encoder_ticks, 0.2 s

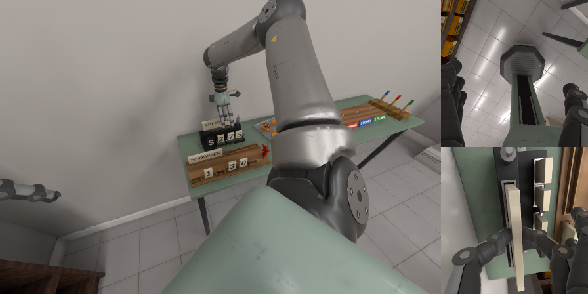R joints -46 140 6 74 -53 49 -40, 531 -544 125, -12 4 -99, -88 46 12, 5, tips 0 -10 143, 23 78 145, 0 13 146, -23 77 145. L joints 155 29 -114 117 -74 54 -96, 393 123 350, 0 0 -100, 0 -100 0, 126, tips 0 76 145, 23 -74 147, 0 -74 147, -23 -74 147. Torso joints 691. Base. Head -48 46. Camera 109 -61 578, 46 -51 -72, -74 -67 0
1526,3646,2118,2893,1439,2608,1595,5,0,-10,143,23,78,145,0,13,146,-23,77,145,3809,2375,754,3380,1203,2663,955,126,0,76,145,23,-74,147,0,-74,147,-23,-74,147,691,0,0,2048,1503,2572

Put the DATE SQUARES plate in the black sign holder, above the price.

1522,3638,2123,2896,1447,2600,1599,0,0,12,131,23,78,145,0,-22,125,-23,78,145,3809,2375,754,3379,1203,2663,954,126,0,76,145,23,-74,147,0,-74,147,-23,-74,147,691,0,0,2048,1504,2572
